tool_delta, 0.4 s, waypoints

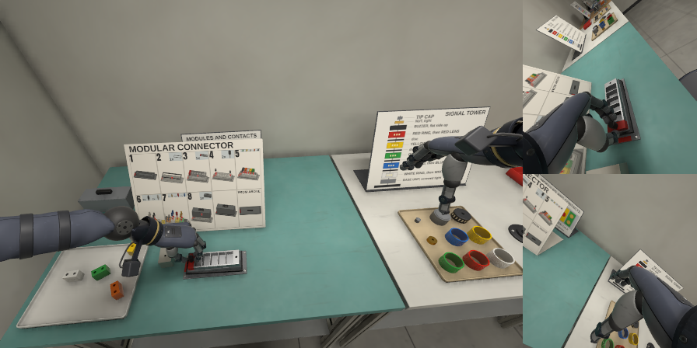R 326 316 310, 0 100 0, -10 0 99, 96, tips 15 -12 123, 21 106 124, 4 106 125, -13 107 122, -28 104 102. L -202 596 297, 0 100 -1, -94 -1 -34, 18, tips 15 -30 124, 24 -63 126, 7 -63 125, -10 -39 65, -22 -39 59. Base. Head -6 43. Camera 653, 0 68 73, 100 0 0

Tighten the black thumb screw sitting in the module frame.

R500500500 L501499499500500456500t500500500i500500500r500500500l500500500 B500500500
